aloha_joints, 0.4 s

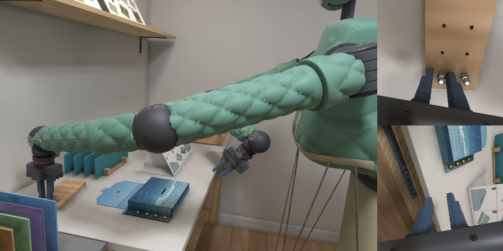R joints 70 25 -119 140 11 -109 32, 449 -20 84, 71 -3 -71, 71 -3 71, 24. L joints 72 27 -85 51 79 -77 -67, 1014 281 33, 0 0 -100, -100 4 0, 23. Torso joints 769. Base. Camera 357 1085 517, 19 -96 -22, -98 -21 5
[1.255, 0.467, -1.482, 0.897, 1.376, -1.340, -1.171, 0.21, 1.213, 0.437, -2.082, 2.447, 0.190, -1.895, 0.554, 0.21, 0.769, 0.000, 0.000, 0.000]

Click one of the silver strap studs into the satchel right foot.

[1.252, 0.466, -1.481, 0.893, 1.376, -1.339, -1.173, 0.00, 1.213, 0.437, -2.082, 2.447, 0.190, -1.895, 0.554, 0.21, 0.769, 0.000, 0.000, 0.000]
